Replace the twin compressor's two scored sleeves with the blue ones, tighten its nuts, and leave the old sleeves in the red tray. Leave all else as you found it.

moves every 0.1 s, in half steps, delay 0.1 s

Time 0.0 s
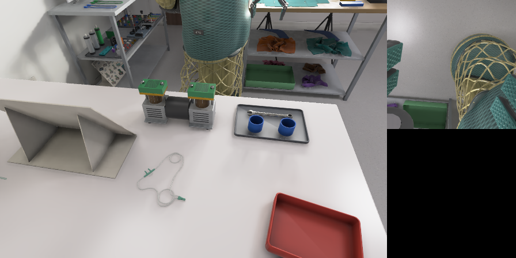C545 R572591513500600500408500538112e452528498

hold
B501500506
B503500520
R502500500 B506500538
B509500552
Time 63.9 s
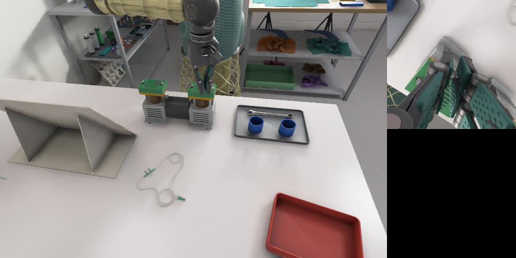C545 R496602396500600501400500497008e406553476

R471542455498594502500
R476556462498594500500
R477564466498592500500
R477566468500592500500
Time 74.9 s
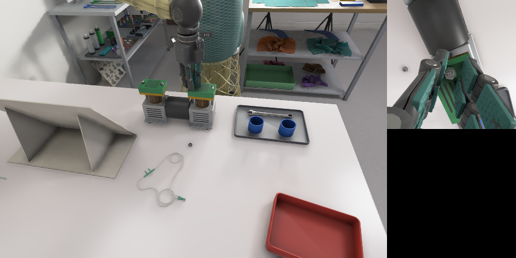C545 R488607414500600500588500548020e394536490

R500500500500604500500
R502500500500604500500
R500500500500606500500
R500500500500606500500
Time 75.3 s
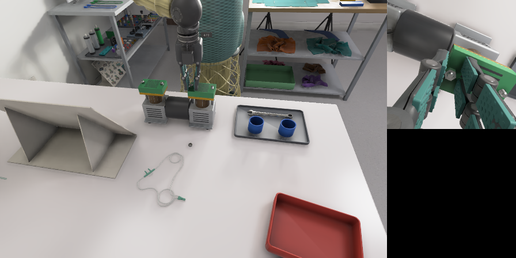C545 R487607414500600500596500470020e398528492

R500500500498606500500e518464513
R500500498498604500500
R502500500500604498500
R502500500500582500500
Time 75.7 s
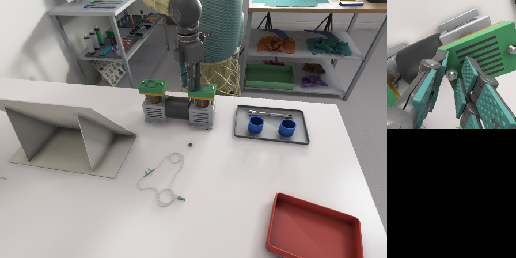C545 R487607414500600500545500411020e403520495

R502500500500540500500
R500500500500510500500
hold
hold
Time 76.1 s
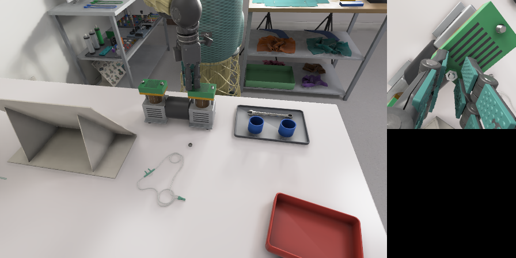C545 R487607414500600500528500404020e404518496

R502500500500500500480
hold
hold
hold
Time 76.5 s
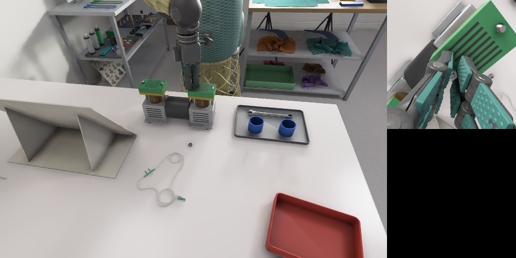C545 R487607414500600500528500404008e404518496

R502498500500492500500
R502498500500454500500
R502498500500414500500
R502498500500398500500
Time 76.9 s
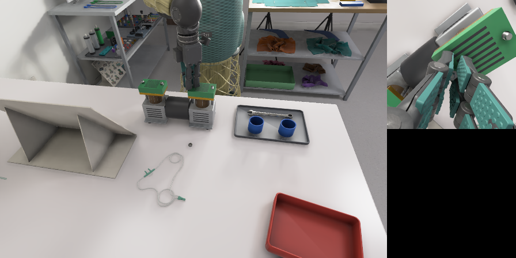C545 R487607414500600500558500419008e402521495

R502498500500394500500
R502500500500394500500
R502500500500394500500
R502500500500394498500
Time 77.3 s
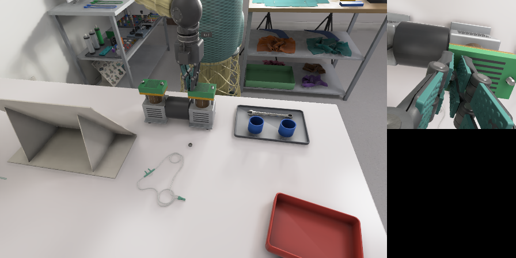C545 R487607414499600500599501485008e397530492

R502500500500392498500
R502500500500394500500
R502500500500394500500
R502500500500394500500e484542487
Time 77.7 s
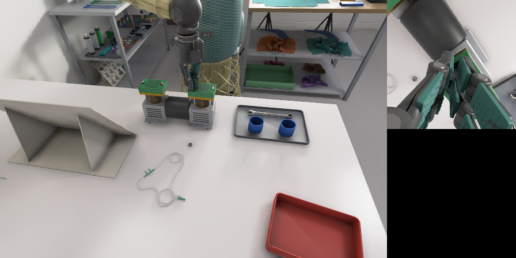C545 R487607414500600500579500561008e394537489

R502500500500394500500
R502500500500394500500
R504500501500394500500
R502500500502394500500
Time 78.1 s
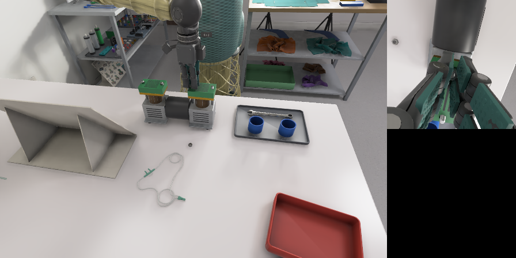C545 R487607414500600500512500599008e391545487

R502500502502394500500
R502500502500394500500
R504500503500394500500
R504500503500396500500e496534489
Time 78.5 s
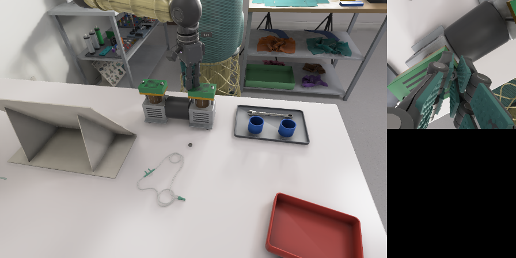C545 R487607414500600500436500577008e390550485

R504500503500398500500
R502500502502398500500
R504500503502398500500
R504500503500400500500
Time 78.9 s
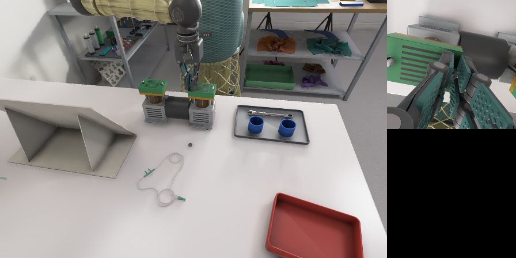C545 R487607414500600500401500511008e389556484

R504500503500400500500
R504500503500400500500
R504500503500398500500e499526492
R504500503500426500500
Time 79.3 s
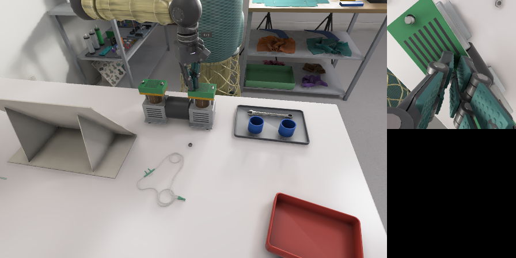C545 R487607414500600500420500439008e388560483

R504500503500466500500
hold
hold
R504502503502500500512
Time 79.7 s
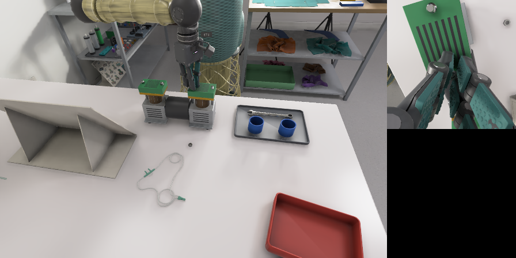C545 R487607414500600499431500428008e388561482

hold
hold
R500500500
R498500500500510500500
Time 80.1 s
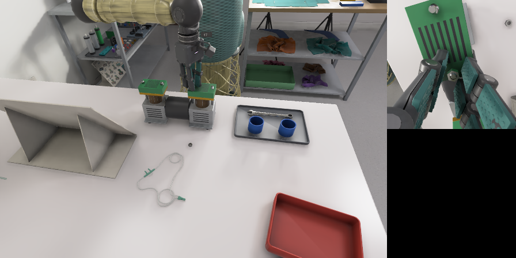C545 R488607414500600500431500428020e389561482

R500500500500548500500
R500500500500584500500
R502500500500598500500
R502500500500600500500e501486504
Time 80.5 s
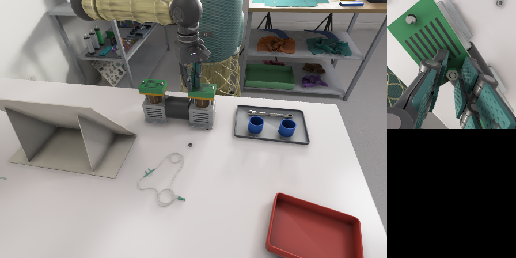C545 R487607414500600500404500473020e389558483

R500500500500600500500
R500500498500600500500
R500500498498602500500
R500500500500602500500
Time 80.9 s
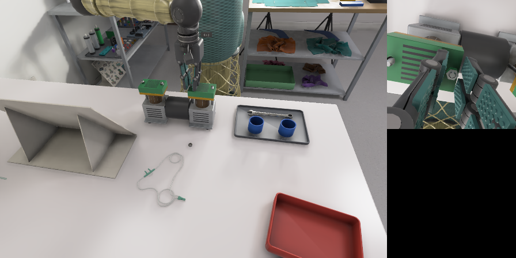C545 R488607414500600500412500548020e390553484

R500500500500600500500
R500500500500600498500
R500500500500602500500e503480507
R500500500500604500500
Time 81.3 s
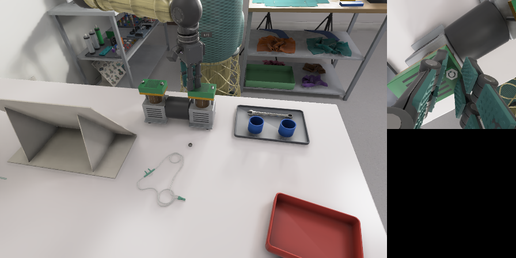C545 R487607414500600500470500595020e391548486

R502498500500604500500
R502498500500604500500
R500500500498606500500
R500498500498606500500e507474509
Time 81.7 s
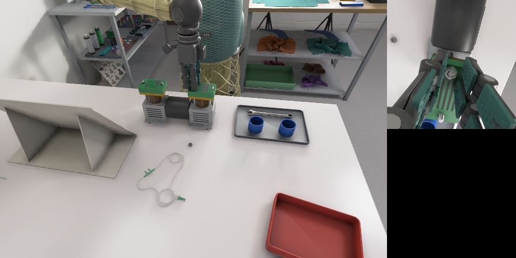C545 R487607414500600500548500588020e392541488

R500498500500604498500
R500500500500606498500
R502500500500606500500
R502498502500606500500
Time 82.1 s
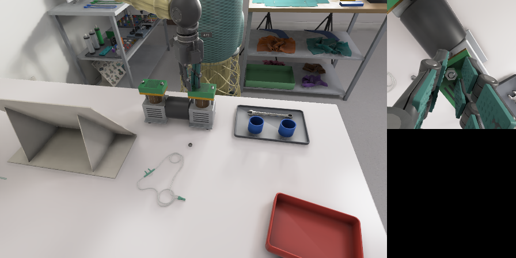C545 R488607414500600500597500526020e395535490

R500498500500604500500
R500498500500606500500
R500498500500606500500
R502500500500604500500
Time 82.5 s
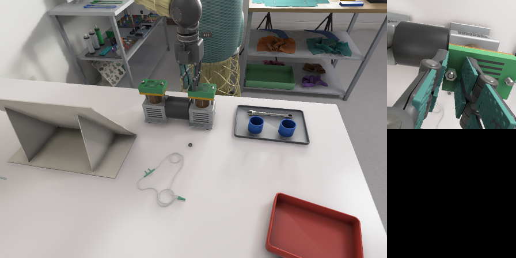C545 R488607414500600500586500449020e399526493

R500500500500606500500
R500498500500606500500e522464514
R500498500498576500500
R500500500500534500500
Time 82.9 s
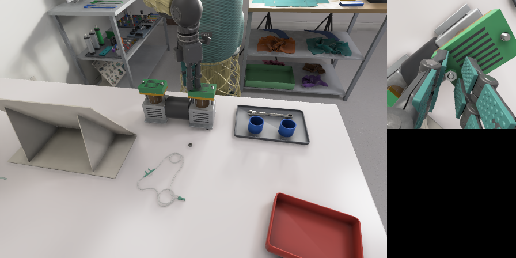C545 R487607414500600500530500405020e404519496

hold
R500500500500500500500
R500498500498500500480
hold
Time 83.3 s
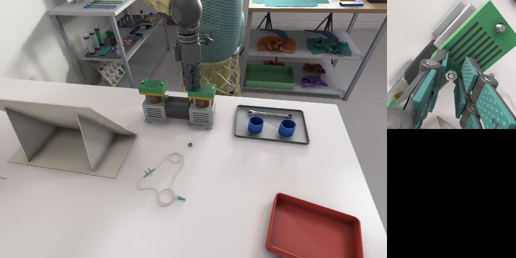C545 R487607414500600500527500404017e404518496

hold
hold
hold
R502500500500472500500
R502500500500428500500
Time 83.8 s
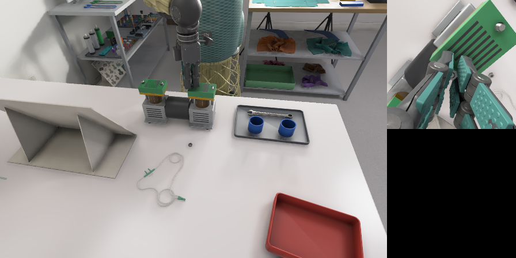C545 R487607414500600500530500405008e403519496

R502500500502402500500
R502500500500394500500
R502500500500392500500
R502500500500394500500
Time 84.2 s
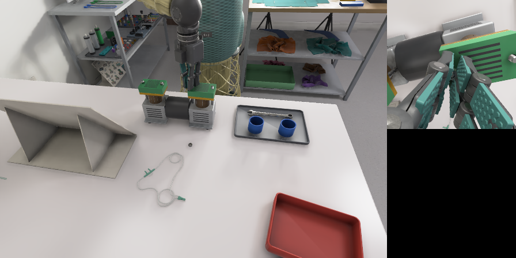C545 R487607414500600500586500448008e398527493

R502500500500394500500
R502500500500392500500
R502500500500394500500
R502500500500394500500
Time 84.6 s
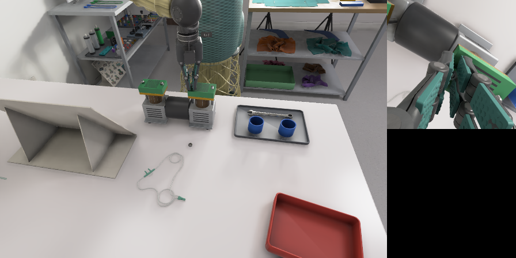C545 R487607414500600500597500526008e394535490

R502500500500392500500e486542486
R502502500502392500500
R502502500502394500500
R504502503500394500500
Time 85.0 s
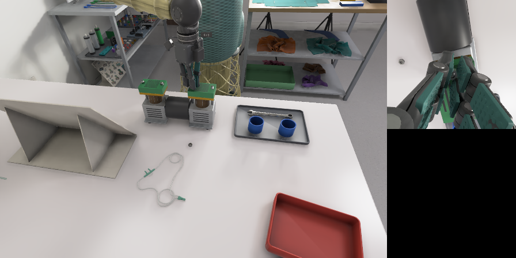C545 R487607414500600500548500588008e392543488

R502502502500392500500
R502502502500394500500
R502502502502396500500
R504502501502396500500e496534489
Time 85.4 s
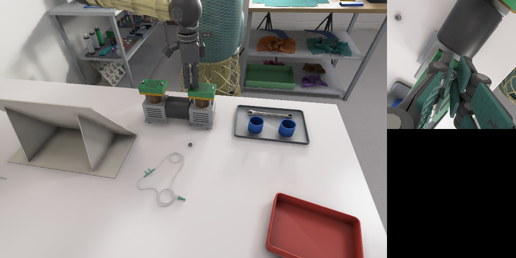C545 R487607414500600499471501596008e390548486

R504502503500398500500
R502502502500398500500
R502502502500398500500
R504502503502398500500
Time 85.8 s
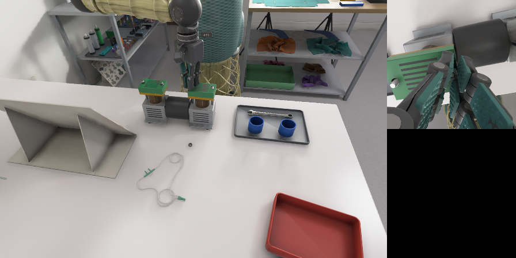C545 R487607414500600500412500548008e389554484

R504502503502398500500
R504502503500398500500e497528491
R504502503500398500500
R504502503500398500500
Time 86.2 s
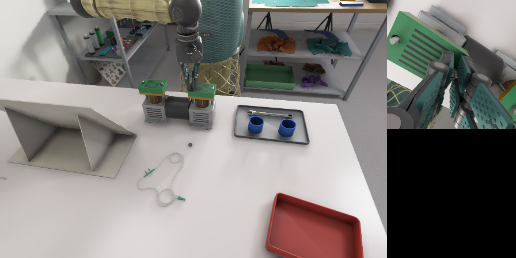C545 R487606414500600500403500474008e389559483

R504502503500406500500
R504502503500444500500
hold
hold
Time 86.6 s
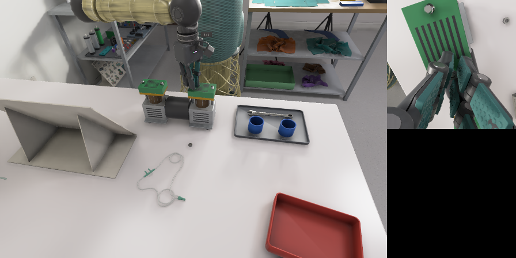C545 R487606414500600500430500428008e388561483

hold
R502502500
R502502500500500500512
hold
hold
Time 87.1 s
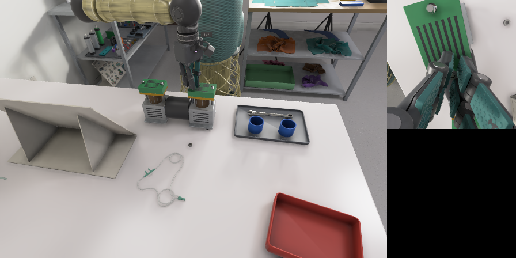C545 R487607414500600500430500428019e389561482

hold
R500500500500506500500
R498500500500542500500
R498498500500580500500e499490504
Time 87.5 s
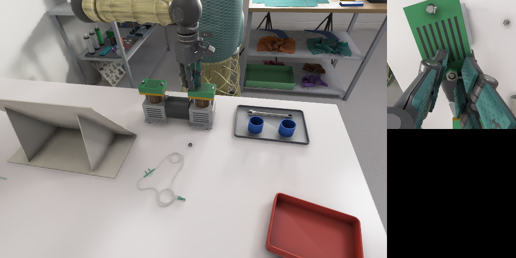C545 R487607414500600500426500433020e388560483

R502498500500598500500
R502500500500600500500
R502500500500600498500
R500498502500600498500
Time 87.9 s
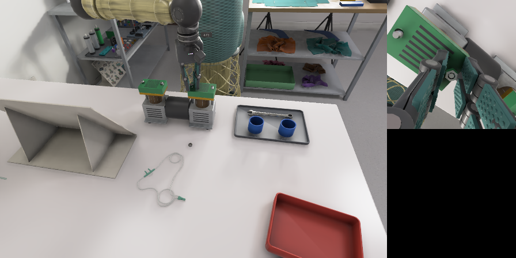C545 R487607414500600500400500500020e389556484

R500500500500600500500e501480506
R500500500500600500500
R502498500500600500500
R500498500500602498500
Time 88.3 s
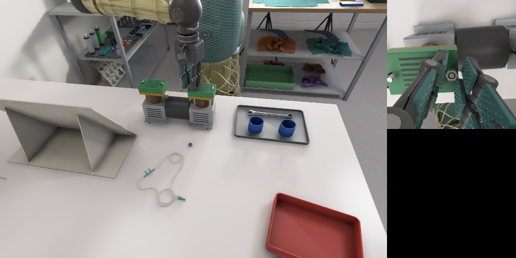C545 R487607414500600500427500569020e390551485

R500500500500602498500e503480507
R500500500500604500500
R502498500500604500500
R500498500500606500500
